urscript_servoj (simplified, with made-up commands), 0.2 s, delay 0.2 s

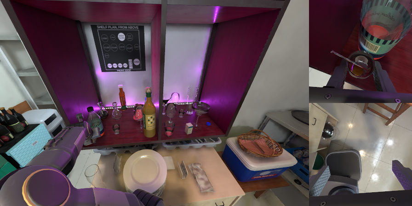R joints -13 -11 2 94 -22 93 11, 332 -270 505, 17 0 -99, 0 -100 0, 110. L joints 31 -34 -58 111 -30 29 0, -45 638 366, 8 64 -77, 99 -13 0, 43. Torso joints 591. Base. Head 58 30. Camera 18 77 840, 47 73 -50, 84 -54 0
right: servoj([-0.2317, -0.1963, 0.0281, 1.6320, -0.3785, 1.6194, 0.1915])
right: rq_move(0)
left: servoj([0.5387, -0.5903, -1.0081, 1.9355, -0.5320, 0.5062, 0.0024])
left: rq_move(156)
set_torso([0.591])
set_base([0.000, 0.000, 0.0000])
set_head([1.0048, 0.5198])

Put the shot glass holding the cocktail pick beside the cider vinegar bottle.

right: servoj([-0.2321, -0.1961, 0.0289, 1.6319, -0.3787, 1.6197, 0.1927])
left: servoj([0.5269, -0.5819, -1.0311, 1.9477, -0.5335, 0.4806, 0.0027])
left: rq_move(176)
set_base([0.000, 0.000, -0.0001])
set_head([1.0036, 0.5194])
